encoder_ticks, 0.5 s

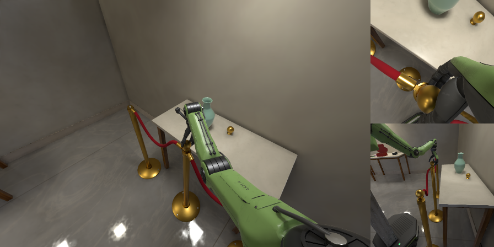R joints 46 4 61 -107 58, 608 -175 944, -30 49 -82, 39 -72 -57, 59, tips 15 10 125, 24 83 125, 7 84 125, -10 40 66. Torso joints 785. Base. Camera 130 -24 1547, 71 -21 -67, -28 -96 0
2568,2089,2740,833,2703,59,15,10,125,24,83,125,7,84,125,-10,40,66,785,0,0,2048

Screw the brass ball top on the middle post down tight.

2653,2062,2572,921,1981,58,15,10,125,24,83,125,7,84,125,-10,41,65,785,0,0,2048
